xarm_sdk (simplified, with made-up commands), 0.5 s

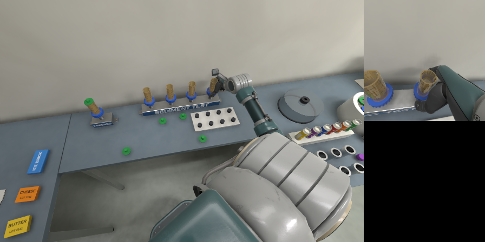R 461 -529 99, 34 26 -90, 60 -80 0, 56, tips 15 11 124, 24 81 126, 6 82 126, -10 41 61, -22 40 54. Base. Head -38 58. Camera 105 -49 710, 42 -33 -85, -62 -78 0
arm.set_servo_cartesian([460.8, -529.5, 98.5, 180.0, -25.2, 37.0])
arm.set_gripper_position(496)
arm.move_thumb(15.0, 10.5, 124.5)
arm.move_index(24.0, 81.2, 125.6)
arm.move_middle(6.2, 82.0, 125.7)
arm.move_ring(-9.7, 40.6, 60.9)
arm.move_little(-21.7, 39.9, 53.8)
base.move(0.0, 0.0, 0.0)
head.move(-38.3, 57.5)

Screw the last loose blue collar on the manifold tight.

arm.set_servo_cartesian([463.9, -529.8, 99.0, 179.6, -25.6, 76.1])
arm.set_gripper_position(491)
arm.move_thumb(14.9, 11.3, 124.7)
arm.move_index(23.8, 81.6, 125.6)
arm.move_middle(6.1, 81.4, 125.7)
arm.move_ring(-9.7, 40.4, 64.8)
arm.move_little(-21.3, 39.4, 59.2)
